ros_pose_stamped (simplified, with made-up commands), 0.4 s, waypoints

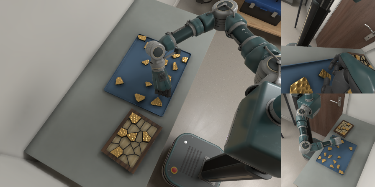R 389 -119 881, 0 1 -100, -73 68 0, 14, tips 17 27 106, 17 67 107, 6 44 74, -10 40 66, -21 39 60. Base. Camera 299 309 1759, 19 -38 -91, -89 -45 0
pose: {position: {x: 0.3888, y: -0.1188, z: 0.8810}, orientation: {x: -0.397, y: 0.918, z: 0.003, w: 0.002}}
gripper: {position: 0.0136}
thumb: {thumb_x: 0.0170, thumb_y: 0.0267, thumb_z: 0.1062}
index: {index_x: 0.0174, index_y: 0.0671, index_z: 0.1074}
middle: {middle_x: 0.0063, middle_y: 0.0435, middle_z: 0.0743}
ring: {ring_x: -0.0098, ring_y: 0.0399, ring_z: 0.0662}
little: {little_x: -0.0211, little_y: 0.0393, little_z: 0.0597}
base: {forward: 0.0000, left: 0.0000, turn_left: 0.000}

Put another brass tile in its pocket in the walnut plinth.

pose: {position: {x: 0.3880, y: -0.1184, z: 0.8743}, orientation: {x: -0.397, y: 0.918, z: 0.000, w: 0.001}}
gripper: {position: 0.0137}
thumb: {thumb_x: 0.0171, thumb_y: 0.0265, thumb_z: 0.1063}
index: {index_x: 0.0174, index_y: 0.0672, index_z: 0.1074}
middle: {middle_x: 0.0066, middle_y: 0.0434, middle_z: 0.0742}
ring: {ring_x: -0.0099, ring_y: 0.0399, ring_z: 0.0667}
little: {little_x: -0.0205, little_y: 0.0394, little_z: 0.0593}
base: {forward: -0.0001, left: -0.0001, turn_left: 0.000}
